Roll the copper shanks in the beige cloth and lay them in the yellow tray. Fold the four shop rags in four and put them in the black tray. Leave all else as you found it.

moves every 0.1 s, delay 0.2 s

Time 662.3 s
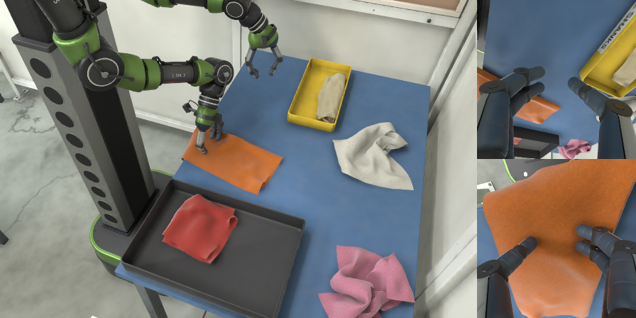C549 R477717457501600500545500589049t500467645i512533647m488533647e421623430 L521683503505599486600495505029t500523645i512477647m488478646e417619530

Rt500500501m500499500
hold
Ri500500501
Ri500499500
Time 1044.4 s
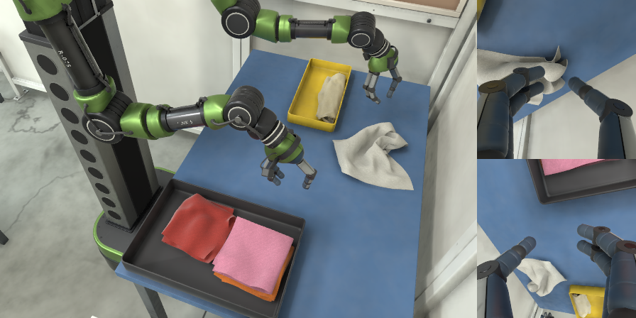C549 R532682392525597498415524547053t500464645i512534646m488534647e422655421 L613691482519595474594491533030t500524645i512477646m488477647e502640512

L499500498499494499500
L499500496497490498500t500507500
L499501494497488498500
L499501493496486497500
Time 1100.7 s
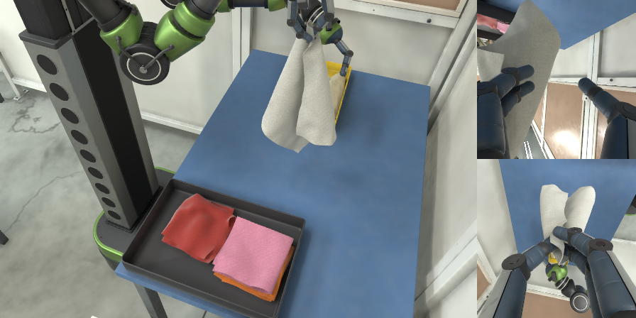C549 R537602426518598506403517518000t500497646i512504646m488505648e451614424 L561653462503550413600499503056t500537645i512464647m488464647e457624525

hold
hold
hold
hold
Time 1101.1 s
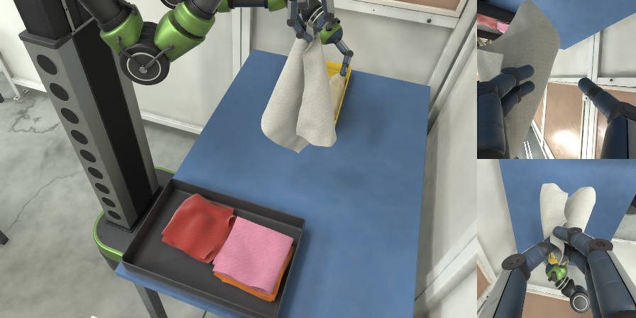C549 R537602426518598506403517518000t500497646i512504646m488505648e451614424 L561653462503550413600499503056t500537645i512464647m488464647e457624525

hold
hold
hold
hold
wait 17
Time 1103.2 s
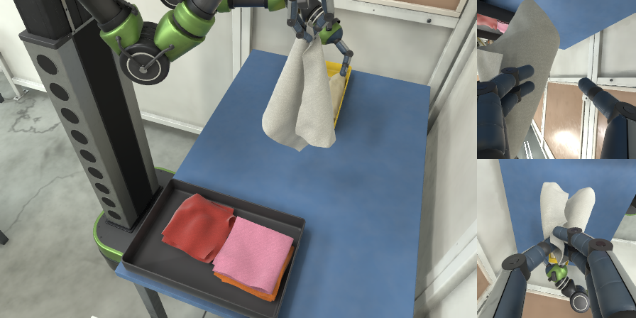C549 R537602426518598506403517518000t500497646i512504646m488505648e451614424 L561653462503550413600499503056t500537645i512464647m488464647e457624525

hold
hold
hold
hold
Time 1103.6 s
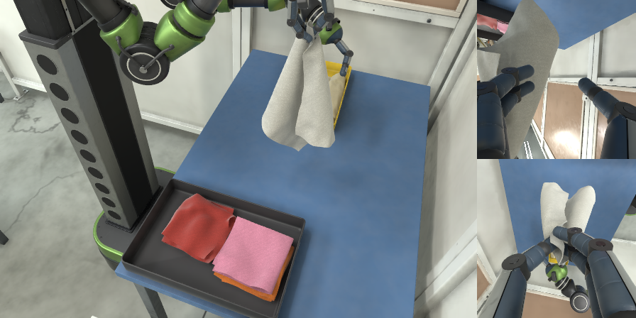C549 R537602426518598506403517518000t500497646i512504646m488505648e451614424 L561653462503550413600499503056t500537645i512464647m488464647e457624525

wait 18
L496501499500501500500
L494502497
L489504495500502500500
L486505494500503500500
L483506493501504500500
L482507492501504500500
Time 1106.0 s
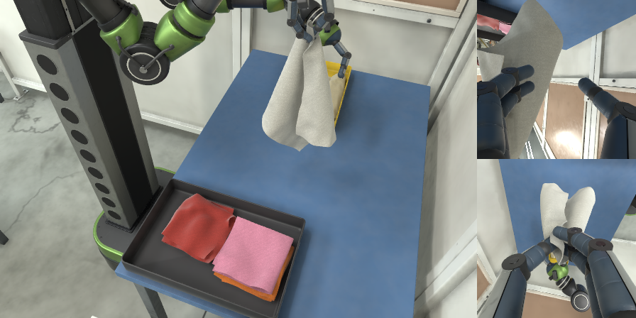C549 R537602426518598506403517518000t500497646i512504646m488505648e451614424 L559654461502550413600499501056t500537645i512464647m488464647e456624525

L481507491501504500500
L481508490500504500500
L481507491500504500500
L482507492500504501500
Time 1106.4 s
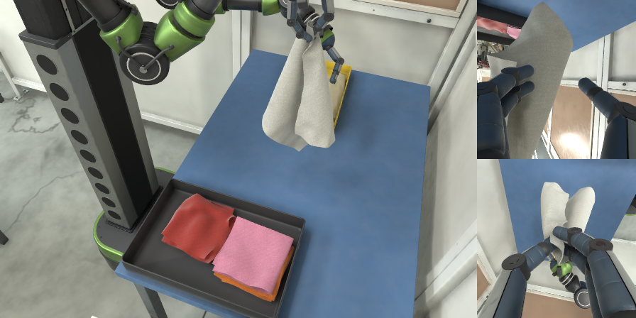C549 R537602426518598506403517518000t500497646i512504646m488505648e451614424 L554656458498551414600500497056t500537645i512464647m488464647e453624525

L485505494501503500500
L489504495
L493502497
L496501498500501500500
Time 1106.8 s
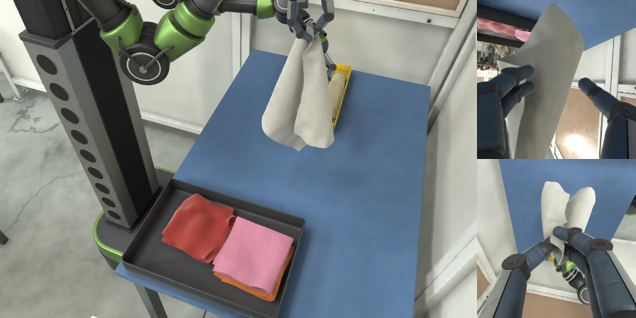C549 R537602426518598506403517518000t500497646i512504646m488505648e451614424 L549659456494551414600500493056t500537645i512464647m488464647e451625526

hold
hold
hold
L497499499
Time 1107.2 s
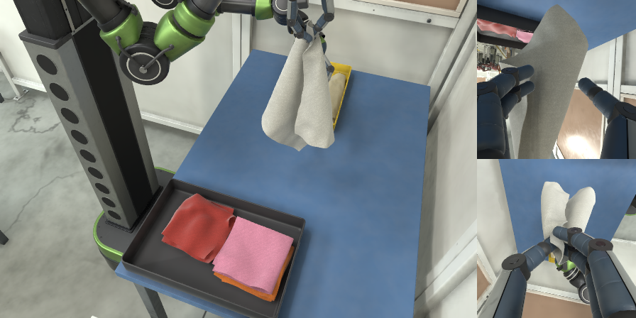C549 R537602426518598506403517518000t500497646i512504646m488505648e451614424 L547659455493551414600500492056t500537645i512464647m488464647e450624526

L494499498
L491499495
L488499493
L485499492
L484499491
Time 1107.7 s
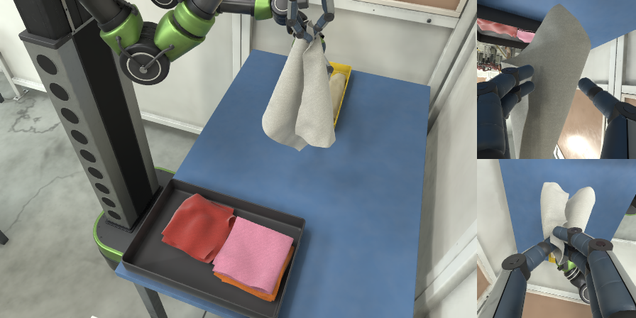C549 R537602426518598506403517518000t500497646i512504646m488505648e451614424 L546659454493551414600500492056t500537645i512464647m488464647e449624526

L483499490
L483499490
L482499490
L483499490
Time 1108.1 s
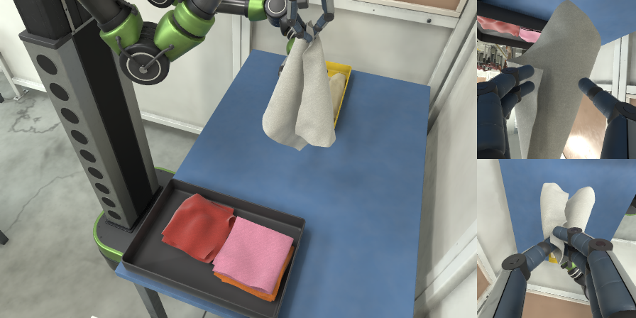C549 R537602426518598506403517518000t500497646i512504646m488505648e451614424 L542659452493551414600500492056t500537645i512464647m488464647e446624527

L483499490
L485499491
L488499493
L490500495
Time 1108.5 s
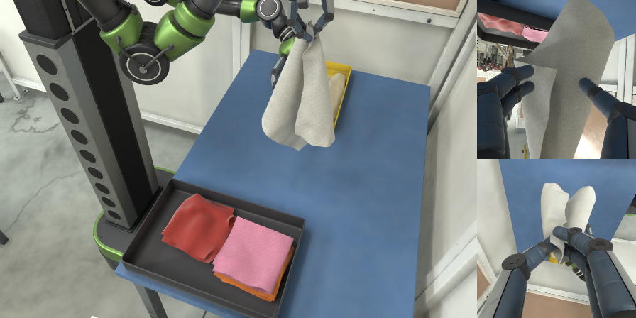C549 R537602426518598506403517518000t500497646i512504646m488505648e451614424 L536659448493551414600500492056t500537645i512464647m488464647e442624529

hold
hold
L498499499
hold
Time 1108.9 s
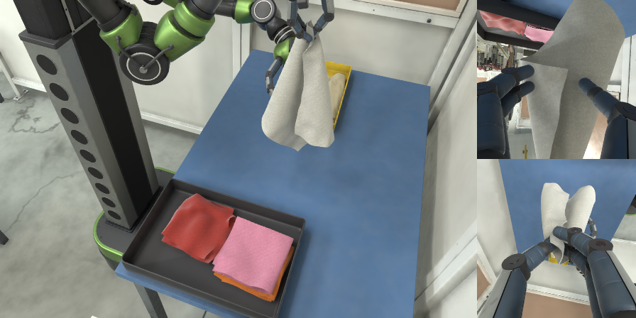C549 R537602426518598506403517518000t500497646i512504646m488505648e451614424 L533659446493551414600500492056t500537645i512464647m488464647e440624530

hold
L499499500
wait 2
Lt500495500i500505500m500505500
hold
Lt500495500i500505500m500505500
Lt500495500i500505500m500505500
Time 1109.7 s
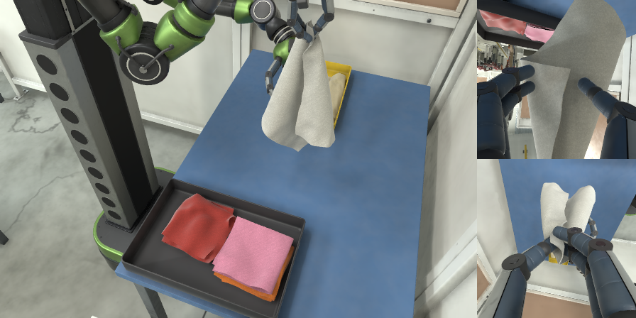C549 R537602426518598506403517518000t500497646i512504646m488505648e451614424 L533659446493551414600500492052t500535645i512466647m488466647e440624530

Lt500495500i500505500m500505500
Lt500495500i500505500m500505500
Lt500495500i500505500m500505500
Lt500495500i500505500m500505500
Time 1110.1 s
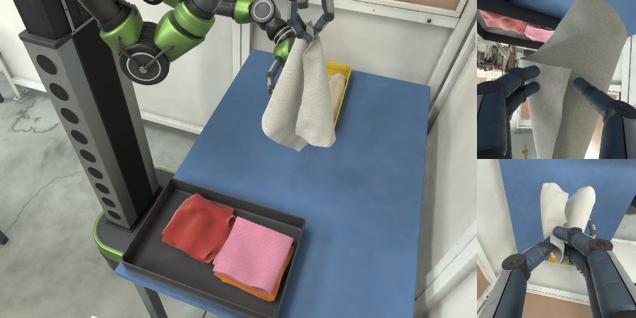C549 R537602426518598506403517518000t500497646i512504646m488505648e451614424 L533659446493551414600500492040t500529645i512472647m488472647e440624530

Lt500495500i500505500m500505500
Lt500495500i500505500m500505500
Lt500495500i500505500m500505500
Lt500495500i500505500m500505500
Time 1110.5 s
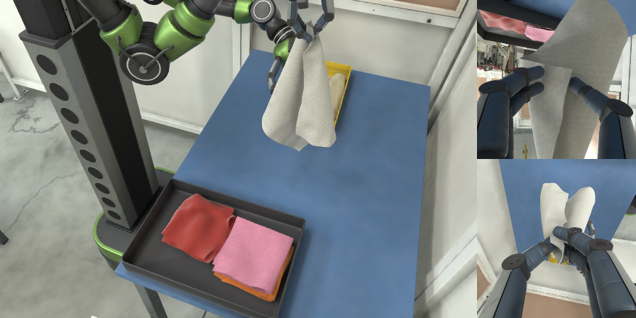C549 R537602426518598506403517518000t500497646i512504646m488505648e451614424 L533659446493551414600500492029t500523645i512477647m488478647e440624530

Lt500495500i500505500m500506500
Lt500495500i500505500m500506500
Lt500495500i500505500m500506500
Lt500495500i500505500m500506500
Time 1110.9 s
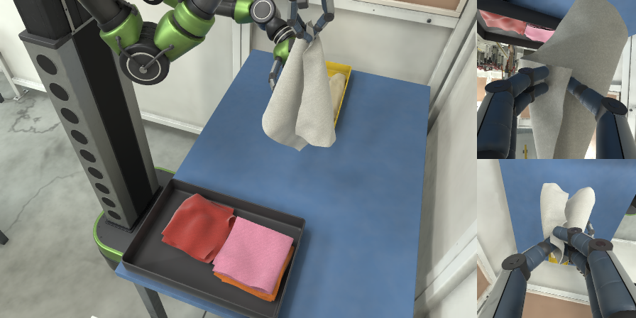C549 R537602426518598506403517518000t500497646i512504646m488505648e451614424 L533659446493551414600500492017t500517645i512483647m488484647e440624530

Lt500495500i500505500m500506500
Lt500495500i500506500m500506500
Lt500495500i500506500m500506500
Lt500495500i500506500m500506500
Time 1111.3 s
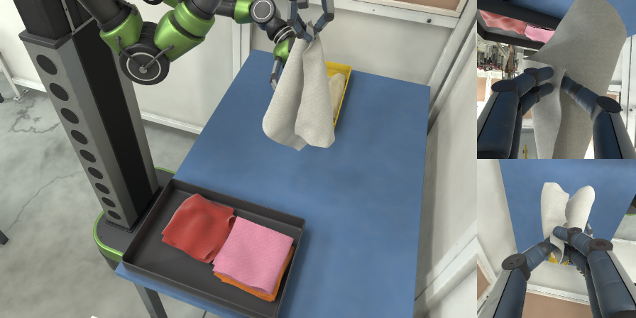C549 R537602426518598506403517518000t500497646i512504646m488505648e451614424 L533659446493551414600500492004t500511645i512489647m488491647e440624530

Lt500495500i500506499m500506499
Lt500495500i500506499m500506499
Li500507499
Lt500490495i500509496m500509496
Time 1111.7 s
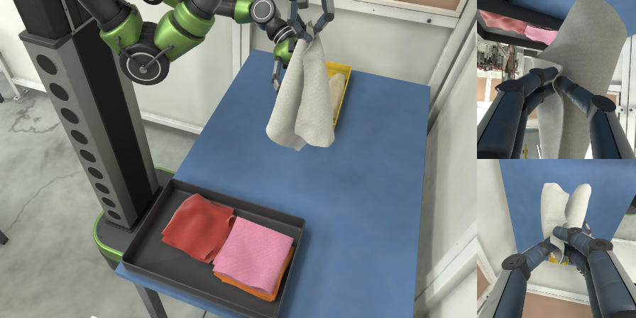C549 R537602426518598506403517518000t500497646i512504646m488505648e451614424 L533659446493551414600500492000t500508646i512494647m488495648e440624530

Lt500481490i500516492m500516492
Lt500475485i500520489m500521489
Lm500521489
L498499499
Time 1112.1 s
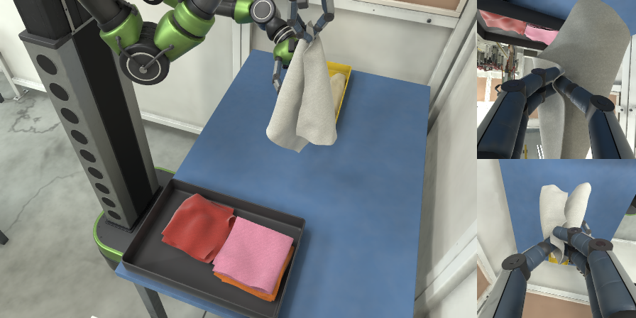C549 R537602426518598506403517518000t500497646i512504646m488505648e451614424 L533659446493551414600500492000t500506646i512496647m488496648e440624530

hold
L498499498
hold
hold
